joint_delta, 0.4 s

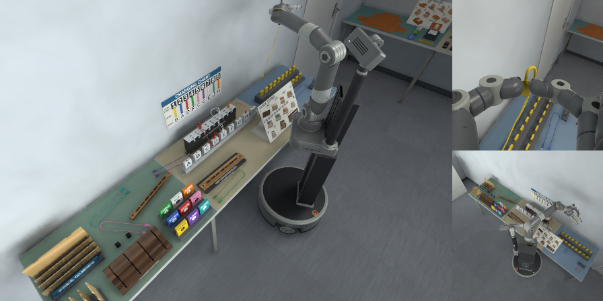R joints 65 -8 23 95 135 -61 -5, 358 -500 741, -1 -95 -32, -100 -1 5, 5, tips 0 -17 158, 30 108 171, 0 11 161, -30 106 172. Torso joints 798. Base. Camera 296 1301 1442, 15 -63 -76, -97 -23 0

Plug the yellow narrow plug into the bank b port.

R500500500500500500500495t500504498i500500500m500492495r500502499 B500500500
